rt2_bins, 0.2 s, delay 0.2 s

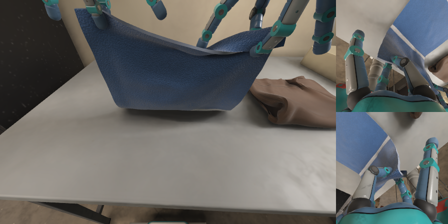R 356 -127 991, 8 -1 -100, -99 13 -8, 1, tips 0 -7 120, 85 0 118, 0 7 119, -76 0 122. L 383 94 1028, 7 0 -100, 99 -14 6, 0, tips 0 5 125, 75 0 122, 0 -7 128, -85 0 117. Base. Head 0 43. Camera 160 0 1046, 73 0 -68, 0 -100 0

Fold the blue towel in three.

0 118 129 142 128 123 128 255 128 128 128 128 128 128 128 128 128 128 128 128 118 130 143 126 125 128 255 128 128 128 128 128 128 128 128 128 128 128 128 128 128 128 128 128
